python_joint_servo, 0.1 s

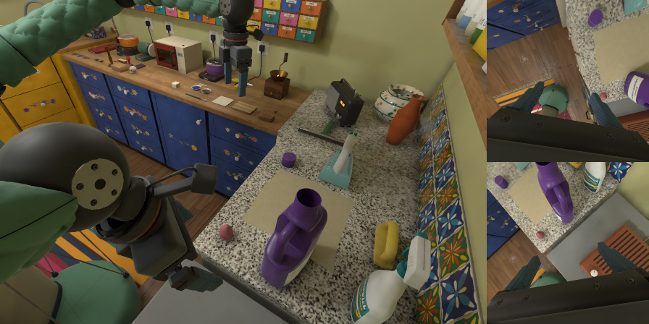R joints -21 117 30 128 -83 58 -141, 648 -352 313, 42 11 -90, 26 -97 0, 110. L joints 117 35 -105 93 112 -89 68, 813 133 345, 0 0 -100, 23 -97 0, 88. Torso joints 681. Camera 660 -535 639, 21 72 -66, 97 -24 5
right.servo_j([-0.369, 2.040, 0.522, 2.240, -1.446, 1.016, -2.460])
right.gripper.move(0.110)
left.servo_j([2.038, 0.614, -1.841, 1.626, 1.946, -1.558, 1.193])
left.gripper.move(0.088)
torso.move(0.681)

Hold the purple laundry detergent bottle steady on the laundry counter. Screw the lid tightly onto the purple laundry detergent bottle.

right.servo_j([-0.469, 2.008, 0.500, 2.245, -1.653, 0.827, -2.451])
left.servo_j([1.988, 0.568, -1.862, 1.531, 1.917, -1.520, 1.207])
